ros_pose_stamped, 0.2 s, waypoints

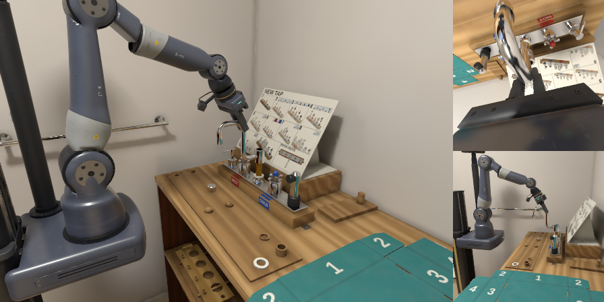R 540 38 272, 49 2 -87, -4 100 1, 18. Base. Camera 51 -730 510, 46 82 -34, 87 -49 -1
pose: {position: {x: 0.5399, y: 0.0384, z: 0.2721}, orientation: {x: -0.017, y: 0.967, z: 0.007, w: 0.255}}
gripper: {position: 0.0176}
base: {forward: 0.0000, left: 0.0000, turn_left: 0.000}

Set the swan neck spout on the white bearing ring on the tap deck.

pose: {position: {x: 0.5395, y: 0.0387, z: 0.2673}, orientation: {x: -0.017, y: 0.967, z: 0.007, w: 0.255}}
gripper: {position: 0.0003}
